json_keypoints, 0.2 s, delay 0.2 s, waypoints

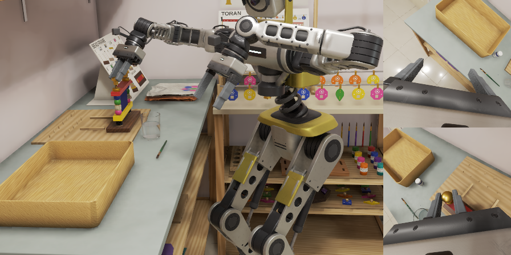R 457 -327 205, 67 13 -73, 19 -98 0, 26. L 463 227 236, 58 -11 -81, -18 -98 0, 110. Base. Camera 1240 1313 591, -53 -79 -31, -83 56 -4
{"right": {"points": [377.4, -341.8, 292.7, 453.1, -304.0, 204.6, 461.9, -349.1, 204.7]}, "left": {"points": [393.7, 239.9, 333.5, 451.1, 163.1, 236.5, 474.9, 290.7, 236.3]}, "base": [0.0, 0.0, 0.000]}

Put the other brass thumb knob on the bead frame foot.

{"right": {"points": [377.3, -342.1, 283.2, 454.3, -308.8, 195.6, 461.4, -344.4, 195.8]}, "left": {"points": [393.7, 240.7, 333.3, 451.3, 163.8, 236.5, 475.2, 291.4, 236.4]}}
